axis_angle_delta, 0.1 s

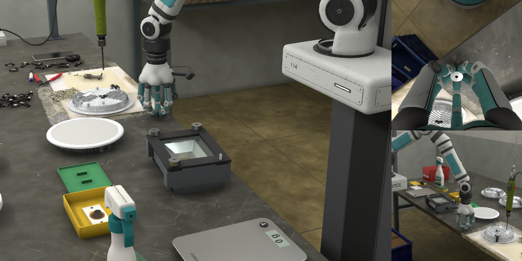R 359 -440 22, 0 0 -100, 100 -8 0, 21, tips 0 -18 146, 17 -6 146, 11 15 146, -11 15 146, -18 -6 146. Camera 1080 1187 716, -42 -82 -39, -89 46 0

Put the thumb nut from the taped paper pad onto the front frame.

position: 0.0 0.1 2.1; rotation: 0.08 0.07 0.99 0.5; gripper: 0.6; thumb: 0.0 0.7 -0.4; index: -1.1 0.4 -0.7; middle: -0.7 -1.0 -0.7; ring: 0.7 -1.0 -0.7; little: 1.3 0.5 -0.7
